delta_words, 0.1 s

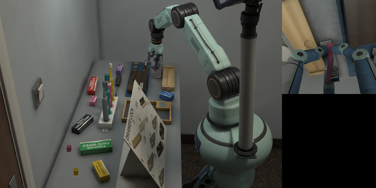R 88 1009 1908, 0 100 0, -65 0 76, 7, tips 0 -10 146, 11 7 146, -10 6 146. Base. Camera 1099, 0 53 85, 100 0 0

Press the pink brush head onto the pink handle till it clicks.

R left 27 up 24 near 49 ccw 18 close 7t500508495i490493494m513493492
